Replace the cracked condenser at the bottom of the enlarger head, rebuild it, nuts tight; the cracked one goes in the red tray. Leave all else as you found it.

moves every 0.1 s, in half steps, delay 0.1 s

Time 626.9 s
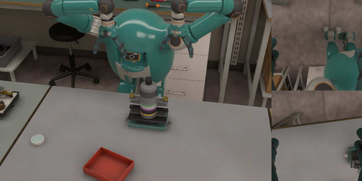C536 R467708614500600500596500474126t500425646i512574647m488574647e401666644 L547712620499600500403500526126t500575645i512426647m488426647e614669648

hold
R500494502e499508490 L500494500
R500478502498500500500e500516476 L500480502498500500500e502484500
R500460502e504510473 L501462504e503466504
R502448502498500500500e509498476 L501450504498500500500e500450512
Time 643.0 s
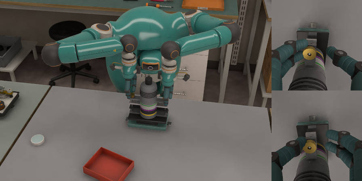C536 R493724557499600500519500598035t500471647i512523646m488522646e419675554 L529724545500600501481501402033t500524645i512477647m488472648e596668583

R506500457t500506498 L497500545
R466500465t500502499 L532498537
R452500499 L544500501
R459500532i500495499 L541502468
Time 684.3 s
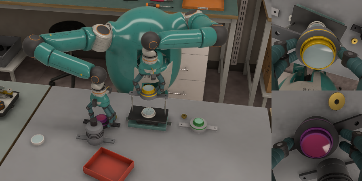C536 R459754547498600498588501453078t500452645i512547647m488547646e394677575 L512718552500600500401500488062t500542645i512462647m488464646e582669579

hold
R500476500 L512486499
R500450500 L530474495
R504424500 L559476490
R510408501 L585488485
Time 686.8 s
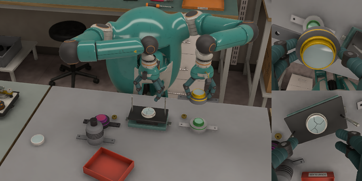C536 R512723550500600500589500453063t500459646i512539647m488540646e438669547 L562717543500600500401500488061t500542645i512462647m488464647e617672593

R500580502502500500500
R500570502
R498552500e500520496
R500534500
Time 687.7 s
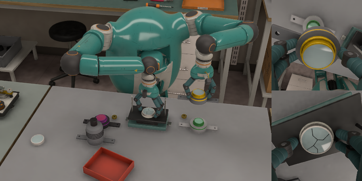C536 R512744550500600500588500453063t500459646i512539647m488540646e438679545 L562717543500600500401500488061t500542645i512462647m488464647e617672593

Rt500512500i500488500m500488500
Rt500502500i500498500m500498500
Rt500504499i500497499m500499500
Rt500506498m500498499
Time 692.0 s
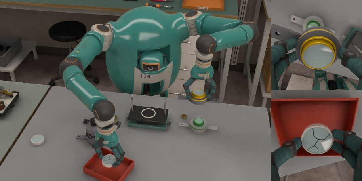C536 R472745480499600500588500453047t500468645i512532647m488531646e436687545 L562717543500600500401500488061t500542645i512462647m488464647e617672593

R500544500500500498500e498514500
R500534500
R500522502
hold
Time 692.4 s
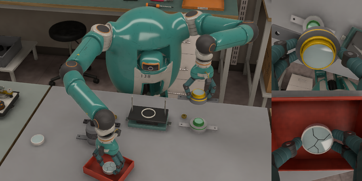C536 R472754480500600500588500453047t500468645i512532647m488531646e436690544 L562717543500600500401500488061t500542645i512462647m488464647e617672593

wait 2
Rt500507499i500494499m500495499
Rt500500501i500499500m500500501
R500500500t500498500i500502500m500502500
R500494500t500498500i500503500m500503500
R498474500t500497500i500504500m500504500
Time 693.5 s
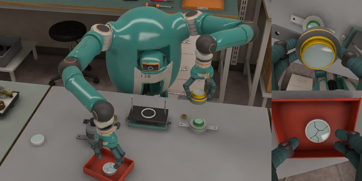C536 R471742480500600500588500453061t500460646i512539647m488538647e435686545 L562717543500600500401500488061t500542645i512462647m488464647e617672593

R437470533
R416496545e412484539
R405508550e407486550
R401514552e411490555
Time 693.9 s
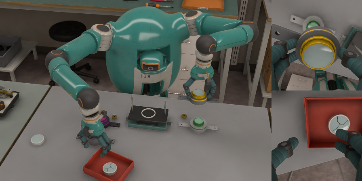C536 R457737488500600500588500453062t500460646i512539647m488539647e422681551 L562717543500600500401500488061t500542645i512462647m488464647e617672593

R401514552
R401518552
R403516550
R403514550
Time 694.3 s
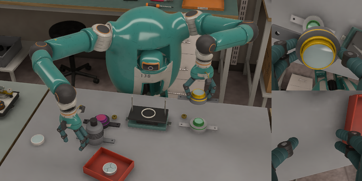C536 R438740498500600500588500453062t500460646i512539647m488539647e403679564 L562717543500600500401500488061t500542645i512462647m488464647e617672593

R401514552
R401516552
R403516550
R405518550
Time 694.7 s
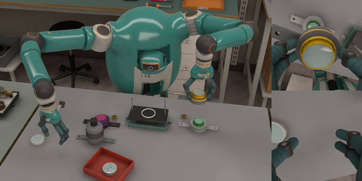C536 R413743511500600500588500453062t500460646i512539647m488539647e391676579 L562717543500600500401500488061t500542645i512462647m488464647e617672593

R408520548
R427518538
R452516525
R477510512 Li500524494
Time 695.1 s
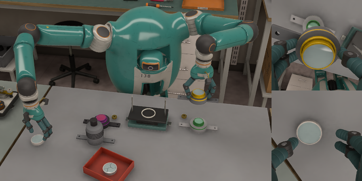C536 R396747520500600500589500454062t500460646i512539647m488539647e386672591 L562717543500600500401500488061t500542645i512462647m488464647e617672593

R492504503
hold
hold
R498518500
R496534500
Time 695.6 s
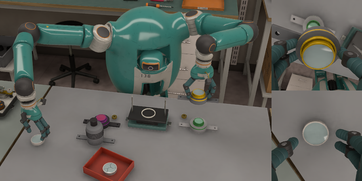C536 R394748521500600500589500454062t500460646i512539647m488539647e385671593 L562717543500600500401500488061t500542645i512463646m488464647e617672593

R496538500
R500530500
R500518500
hold
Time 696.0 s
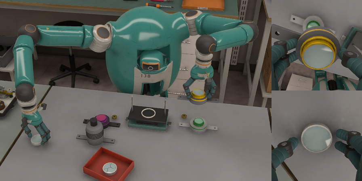C536 R394755521500600500589500454062t500460646i512539647m488539647e385673591 L562717543500600500401500488061t500542645i512463646m488464647e617672593

R500500500
Rt500504500i500496500m500496500
Rt500512500i500488500m500488500
Rt500512500i500488500
Rt500503500i500498500m500498500
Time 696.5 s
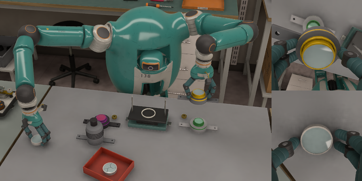C536 R394756521500600500589500454055t500464646i512536647m488535647e385673591 L562717543500600500401500488061t500542645i512463646m488464647e617672593

Rt500506498i500497499m500496499
Rt500511497i500493498m500493498
Rt500513497i500490498m500490498
Rt500514497i500488498m500489498
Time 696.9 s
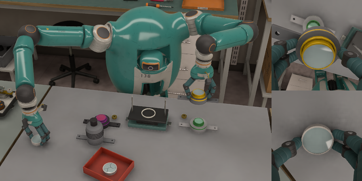C536 R394756521500600500589500454048t500468645i512533647m488532647e385673591 L562717543500600500401500488061t500542645i512463646m488464647e617672593

Rm500489498
hold
Ri500489498
R500496500
R504476502
R510450503
R533430509
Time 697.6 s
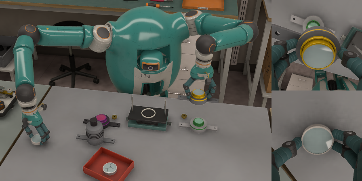C536 R394754521500600500589500454047t500468645i512532647m488532647e385672591 L562717543500600500401500488061t500542645i512463646m488464647e617672593

R558424514
R576430520
R591442523
R597452524
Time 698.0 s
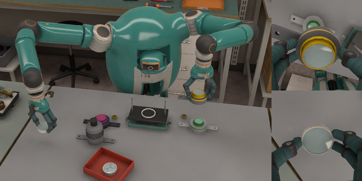C536 R405739524500600500589500453047t500468645i512532647m488532647e385669595 L562717543500600500401500488061t500542645i512463646m488464647e617672593

R599460526
R603466526
R603470526
R603470526
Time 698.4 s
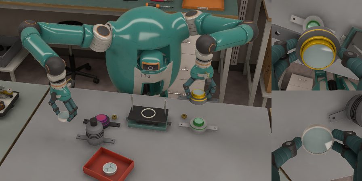C536 R427729529500600500588500453047t500468645i512532647m488532647e386669591 L562717543500600500401500488061t500542645i512463646m488464647e617672593

R603470528e529502449
R603472528
R603470526
R603470526
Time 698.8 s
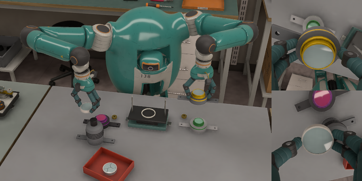C536 R450723535500600500588500453047t500468645i512532647m488532647e392670581 L562717543500600501401500488061t500542645i512463646m488464647e617672593

R603472526
R603472526
R603472526500500500500
R603470526e584486439
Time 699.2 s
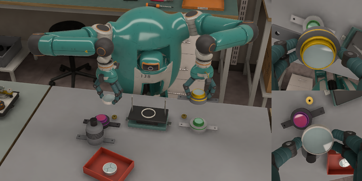C536 R473717540500600500588500453047t500468645i512532647m488532647e404671566 L562717543500600500401500488061t500542645i512463646m488464647e617672593

R603470526e591480446
R603472526e596478454
R599476526
R587488523
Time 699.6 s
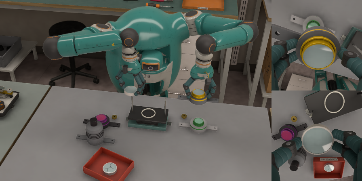C536 R496710546499600500588500453047t500468645i512532647m488532647e424667553 L562717543500600500401500488061t500542645i512463646m488464647e617672593

R570514519
R543552512
R519584504
R504600502
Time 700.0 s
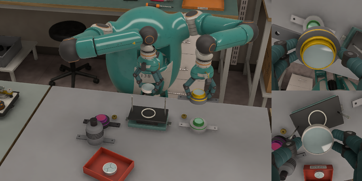C536 R511714550500600500588500453047t500468645i512532647m488532647e438668548 L562717543500600500401500488061t500542645i512463646m488464647e617672593

R500600500e495546490
R500580500e495534494
R500554502
R500528502
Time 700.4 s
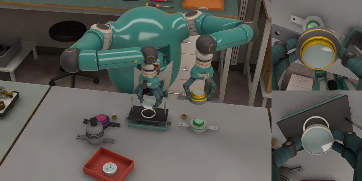C536 R512734550500600500588500453047t500468645i512532647m488532647e438677545 L562717543500600500401500488061t500542645i512463646m488464647e617672593

R498510500
hold
hold
R500512502
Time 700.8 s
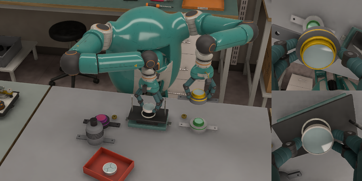C536 R512738550500600500588500453047t500468645i512532647m488532647e438679545 L562717543500600500401500488061t500542645i512463646m488464647e617672593

R498524502
R498526502
R498518500
R500514500
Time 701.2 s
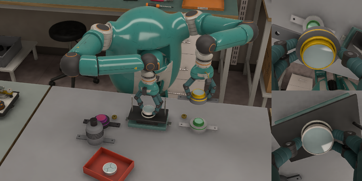C536 R512742550500600500588500453047t500468645i512532647m488532647e438681545 L562717543500600500401500488061t500542645i512463646m488464647e617672593

R500512502
R500508500
R500502500
hold
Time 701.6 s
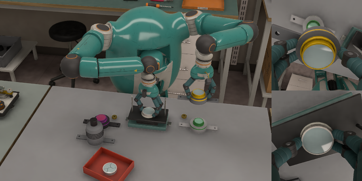C536 R512744550500600499588500453047t500468645i512532647m488532647e438683545 L562717543500600500401500488061t500542645i512463646m488464647e617672593

hold
Rt500510498i500492499m500492499
Rt500503500i500497500m500497500
R500498500t500499500i500501500m500501500
R500494500t500498500i500502500m500502500
R500478500t500497500i500503500m500503500
R500454500t500496500i500504500m500504500
R500428500t500494500i500505500m500506500
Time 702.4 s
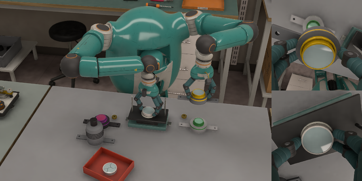C536 R511742550500600499588500453052t500465646i512534647m488534647e438682545 L562717543500600500401500488061t500542645i512463646m488464647e617672593

R500410498
R496402498m500503500
R490406499t500497500i500504500m500503500e495448515
R470430497t500492500i500508500m500508500
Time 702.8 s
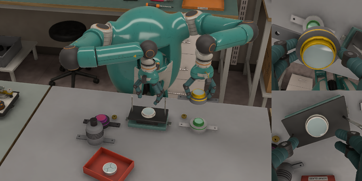C536 R511724550500600499588500453062t500460646i512539647m488539647e437673547 L562717543500600500401500488061t500542645i512463646m488464647e617672593

R447460495 L498498502
R423488494 L480492504
R405508494 L460486506
R397518493 L433486511502500500500
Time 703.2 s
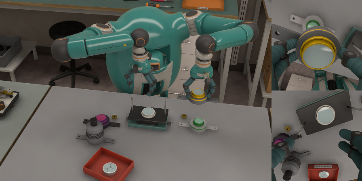C536 R501714549500600500588499453076t500453646i512546647m488546647e427668552 L561716543500600500401500488061t500542645i512463646m488464647e616672592

R399524492 L413488515504500502500
R403532492 L401490516
R407540494 L399492516502500502500
R415552495 L399494518502498502500
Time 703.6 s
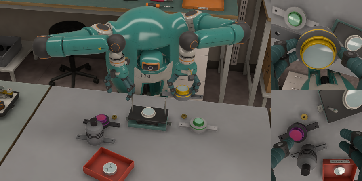C536 R478719548500600500588499453077t500452646i512546647m488547647e406671564 L543714546499600502401500488061t500542645i512463646m488464647e606670586

R425564494 L399498518504498502500
R443576496 L403504516
R462582498 L411512515502500502500
R480570498 L437520511
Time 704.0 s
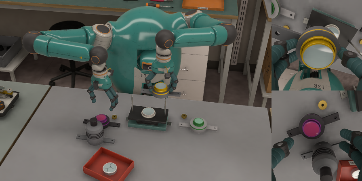C536 R462733547500600500589500453077t500452646i512546647m488547647e394673576 L521714550499600504401499487061t500542645i512463646m488464647e590668581

R494550499 L464524506
R502526500500500500500e500500496 L488516501
L498504500
L500498500500500502500
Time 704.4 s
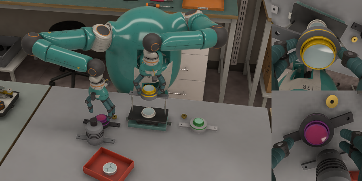C536 R459745547500600500589500454077t500452646i512546647m488547647e392675577 L512718552498600505401499487061t500542645i512463646m488464647e582670579

hold
hold
hold
R500498500
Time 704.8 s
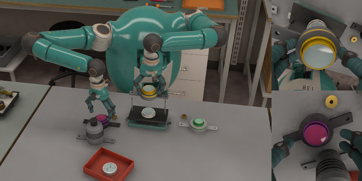C536 R459744547500600500589500453077t500452646i512546647m488547647e393675577 L512718552497600505401498487061t500542645i512463646m488464647e583670579

hold
R500498500
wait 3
L500502502
L500504502500498498500
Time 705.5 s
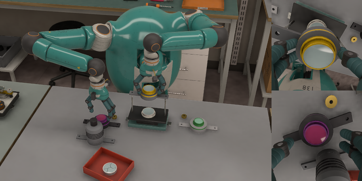C536 R459744547500600500589500453077t500452646i512546647m488547647e393675577 L512718552497600505401498487061t500542645i512463646m488464647e583670579

L500506500
L498506500
L500508500
L500508500
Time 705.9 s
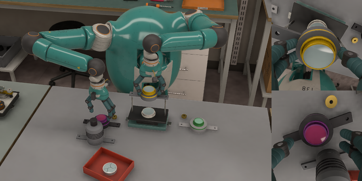C536 R459744547500600500589500453077t500452646i512546647m488547647e393675577 L512719552498600505401499486061t500542645i512463646m488464647e582670579

L500506500
hold
hold
hold
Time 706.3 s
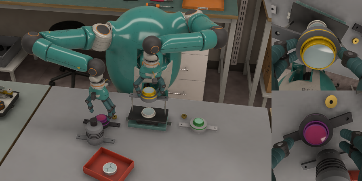C536 R459744547500600500589500453077t500452646i512546647m488547647e393675577 L512721552498600505401499486061t500542645i512463646m488464647e582671579

R500524502 L500520500
R500546502 L500546500
R502548500 L500568500
R500538500t500505500i500496500m500496500 L502574500i500524494m500521496
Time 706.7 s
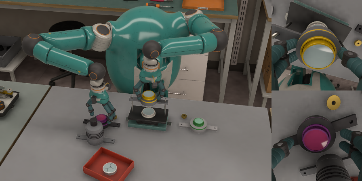C536 R459750547500600500589500454077t500452646i512546647m488547647e393676576 L512727552498600505401499486061t500542645i512463646m488464647e583674578

R500522500t500512500i500488500m500488500 L502568500
Rt500512500 L502556500
Rt500501500i500499500m500499500 L502538500
Rt500510498i500493499m500494499 L502524498
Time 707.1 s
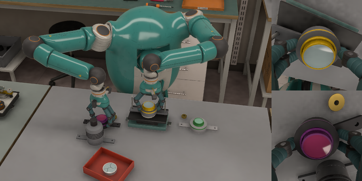C536 R459754547500600500589500453066t500458646i512541647m488540647e393678575 L512741552498600505401499486061t500542645i512463646m488464647e584682577

Rt500522496i500485498m500486498
Rt500528493i500479496m500481496 L502502500
Rt500526494m500481497
Rt500529493i500475495m500477496
hold
Ri500475495
hold
R502502500
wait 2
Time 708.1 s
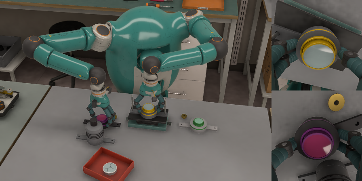C536 R459754547499600500588500453062t500461645i512540647m488539646e393678575 L512743552498600505401499486061t500542645i512463646m488464647e584683577

Lt500478497i500518496m500516498
Lt500492499i500506499m500506499
L502500500t500501500i500499500m500499500
L502496500t500502500i500498500m500498500
L502476498t500503500i500497500m500497500
L500452498t500503500i500496500m500496500
L500422498t500506500i500490500m500491500
R500498500 L502404500t500502500i500489500
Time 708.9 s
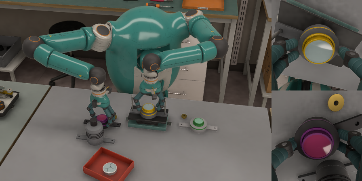C536 R460754547499600500589500453062t500461645i512540647m488539646e393679575 L512738552498600505401499486068t500546645i512461647m488461647e584681577

R500476500 L504398500i500493500
R500450500 L510406499i500499500
R504422500 L532432495500502500500
R512402501 L557464490
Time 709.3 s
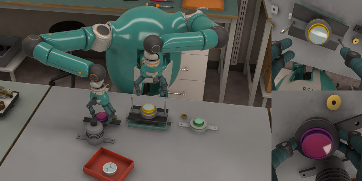C536 R460749547500600500589500454062t500461645i512540647m488539646e393677576 L513717552498600505401499486079t500549645i512452647m488454647e583670579

R524394500 L581492484498500500500
R536398500 L597512482498500498500
R553410503e540480458 L603524481498502498500e579510522
R571422505 L601528482498502498500
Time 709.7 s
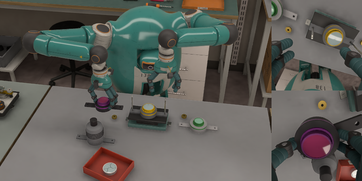C536 R465727547500600500588500453062t500461645i512540647m488539646e395672575 L529714549499600503401499487078t500548645i512452647m488453647e596669583

R589442507 L599534482498502498500
R601462506500502500500 L595538482496500498500
R605484507 L587556483498500498500
R607494507 L577568486498502498500
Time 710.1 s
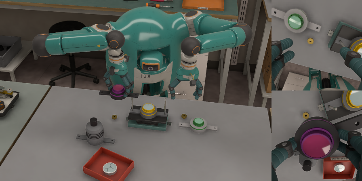C536 R483714548500600500588500453062t500461645i512540647m488539646e411669560 L551721544499600501401499488078t500548645i512452647m488453647e611673589

R605502507500502500500e602494451 L559580490
R599510506e595496462 L540584494
R571520505e566504475 L520572496
R541526504e537510486 L506554499
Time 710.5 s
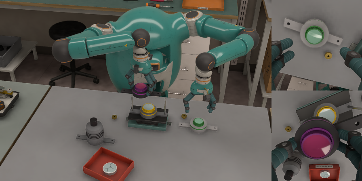C536 R506714549499600500588501452062t500461645i512540647m488539646e433668549 L564737542500600501401500489078t500548645i512452647m488453647e620682593

R516516500 L498526500
hold
hold
hold
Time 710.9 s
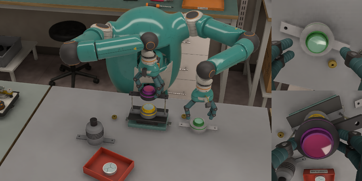C536 R512718550500600500588500452062t500461645i512540647m488539646e438669547 L565744542500600501401500489078t500548645i512452647m488453647e621685593

R500500500
R500502502
R500504502498500500500
R500506502
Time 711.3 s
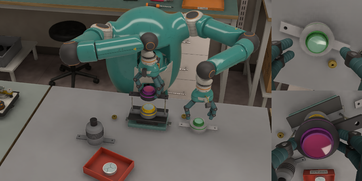C536 R512718550500600500588500452062t500461645i512540647m488539646e438669547 L565744542500600501401500489078t500548645i512452647m488453647e621685593

R500506502
R500508500
R500506500
R498504500
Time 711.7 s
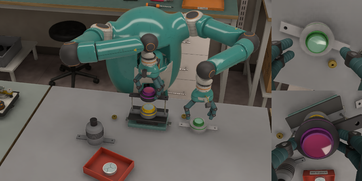C536 R512720550500600499588500452062t500461645i512540647m488539646e438670547 L565744542500600501401500489078t500548645i512452647m488453647e621685593

hold
hold
hold
R500516500 L502524498
R500534500 L502546498498498500500
